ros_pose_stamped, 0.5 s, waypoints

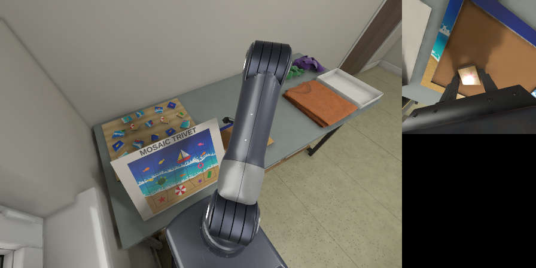R 363 -297 830, 0 0 -100, 73 -68 0, 50. Base. Head -29 53. Camera 6 116 1590, 53 -29 -80, -48 -88 0
pose: {position: {x: 0.3633, y: -0.2967, z: 0.8301}, orientation: {x: 0.917, y: 0.398, z: -0.002, w: 0.000}}
gripper: {position: 0.0498}
base: {forward: 0.0000, left: 0.0000, turn_left: 0.000}
head: {pan: -0.504, tilt: 0.921}

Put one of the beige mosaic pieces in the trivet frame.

pose: {position: {x: 0.3636, y: -0.2970, z: 0.8320}, orientation: {x: 0.919, y: 0.394, z: -0.002, w: 0.000}}
gripper: {position: 0.0338}
base: {forward: 0.0002, left: 0.0002, turn_left: 0.000}
